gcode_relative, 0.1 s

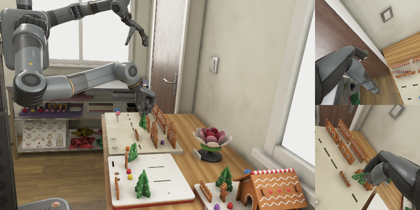R 489 -361 160, 3 2 -100, 98 20 4, 1, tips 17 36 123, 24 54 124, 6 53 125, -14 43 57. L 606 36 428, 0 0 -100, -100 0 0, 96, tips 17 13 122, 29 -106 123, 6 -107 125, -18 -107 121. Base. Camera 28 -1312 513, 46 84 -29, 88 -46 8

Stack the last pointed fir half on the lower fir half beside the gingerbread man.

T1 G91 G1 X-10.5 Y-19.4 Z3.6 A0.0 B-0.2 C2.7 S0.0
